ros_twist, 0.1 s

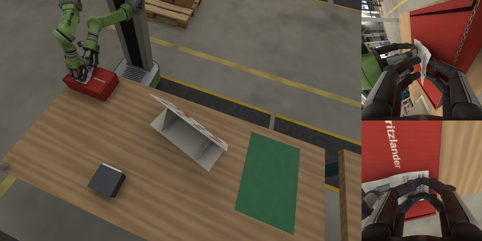R 648 111 898, 22 0 -98, 98 -5 22, 0, tips 19 -4 144, 18 5 146, -18 5 145, -18 -4 145. L 567 112 915, 85 14 -50, -51 1 -86, 9, tips 18 16 146, 18 -9 145, -18 -9 145, -18 13 146. Base. Camera 1092 861 1716, -44 -12 -89, -35 94 4

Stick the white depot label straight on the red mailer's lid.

right_twist: {linear: {x: 0.003, y: 0.001, z: -0.002}, angular: {x: 0.00, y: 0.00, z: 0.00}}
right_gripper: {position: 0.000}
right_thumb: {thumb_x: 0.000, thumb_y: 0.000, thumb_z: 0.000}
right_index: {index_x: 0.000, index_y: 0.000, index_z: 0.000}
right_middle: {middle_x: 0.000, middle_y: 0.000, middle_z: 0.000}
right_ring: {ring_x: 0.000, ring_y: 0.000, ring_z: 0.000}
left_twist: {linear: {x: -0.023, y: -0.001, z: 0.013}, angular: {x: 0.00, y: 0.00, z: 0.00}}
left_gripper: {position: 0.013}
left_thumb: {thumb_x: 0.000, thumb_y: 0.000, thumb_z: 0.000}
left_index: {index_x: 0.000, index_y: -0.012, index_z: 0.001}
left_middle: {middle_x: 0.000, middle_y: -0.019, middle_z: 0.011}
left_ring: {ring_x: 0.000, ring_y: 0.000, ring_z: 0.000}
cmd_vel: {linear: {x: 0.000, y: 0.000}, angular: {z: 0.00}}
